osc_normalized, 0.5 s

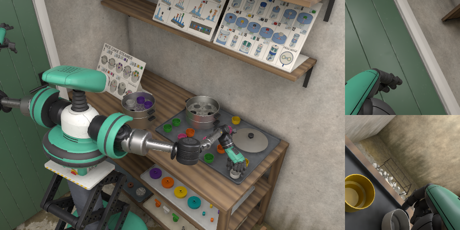R 377 -655 837, -26 -7 -96, -18 -98 12, 41, tips 15 8 124, 15 85 125, 6 44 74, -10 40 66, -21 39 60. L 149 471 1383, 72 30 -62, -44 -49 -75, 96, tips 15 12 123, 21 -106 124, 4 -106 125, -13 -107 122, -28 -104 102. Base. Camera -699 -896 2052, 68 38 -63, 49 -87 0

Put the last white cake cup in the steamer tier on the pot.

[-0.005, -0.003, -0.018, 0.000, 0.000, 0.000, 0.33, 0.000, 0.036, 0.000, 0.000, -0.039, 0.000, 0.000, 0.000, 0.000, 0.000, 0.000, 0.000, 0.000, 0.000, 0.000, 0.000, 0.000, 0.000, 0.000, 0.000, 0.000, -1.00, 0.000, 0.000, 0.000, 0.000, 0.000, 0.000, 0.000, 0.000, 0.000, 0.000, 0.000, 0.000, 0.000, 0.000, 0.000, 0.000, 0.000, 0.000]
